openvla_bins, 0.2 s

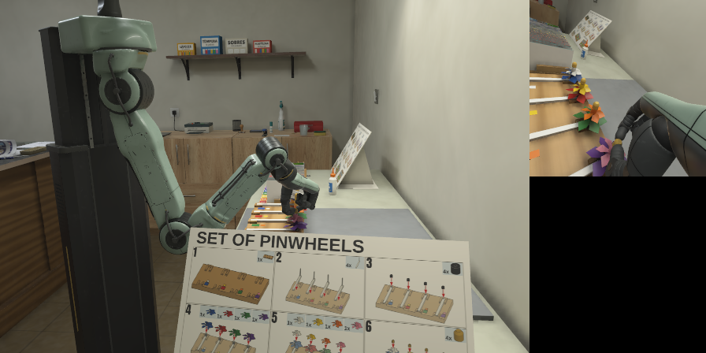R 98 113 1287, -5 91 42, 82 -21 53, 1, tips 22 41 128, 25 68 130, 8 54 75, -14 51 67. Base. Camera 498, -2 -97 -22

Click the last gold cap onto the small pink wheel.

128 129 128 128 128 128 0 129 128 128 128 128 128 128 128 128 128 128 128 128 128 128
